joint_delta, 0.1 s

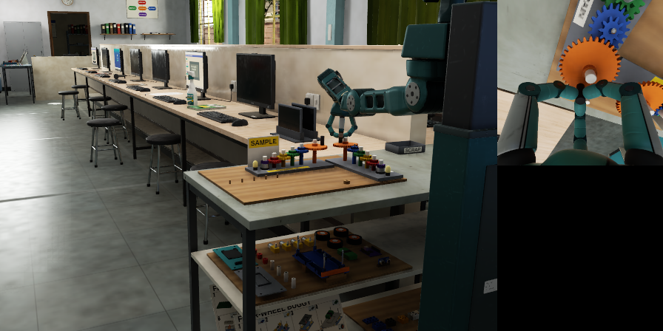R joints 5 74 37 -40 -104 -103, 671 -123 874, 3 2 -100, 7 100 2, 10, tips 0 -12 134, 12 7 135, -12 7 135. Torso joints 474. Base. Camera -959 968 1241, 89 -38 -24, -40 -92 0

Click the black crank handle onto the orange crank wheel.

R500504493501498499490t500502499i495498498m505497498 B500500500
